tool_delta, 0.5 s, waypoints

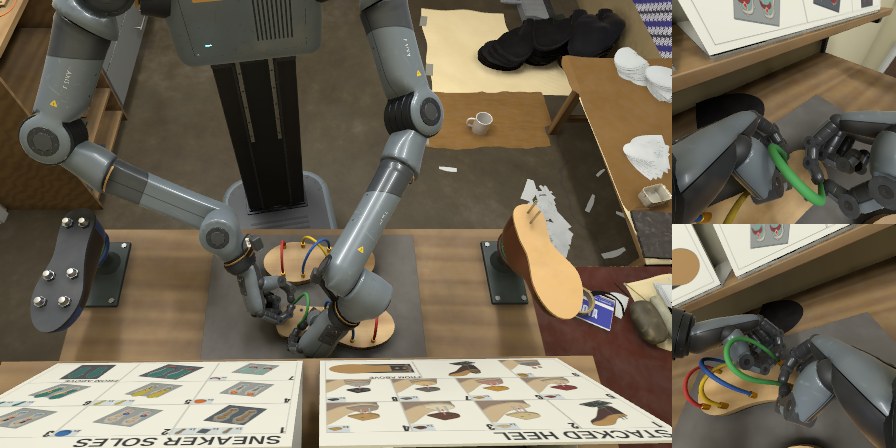R -65 931 323, 81 59 1, -25 36 -90, 0, tips 17 37 109, 24 51 110, 6 45 64, -14 43 56. L -53 944 273, -40 83 39, 37 -24 90, 0, tips 16 -37 107, 24 -50 108, 6 -44 70, -13 -41 62. Base. Camera 998, 2 87 49, 100 -3 0

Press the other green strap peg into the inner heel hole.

R500501500500500500501t502514492i499486490m500500500r500499500 L490497511500500500501t502495499i500503499m500500500r500500500 B500500500
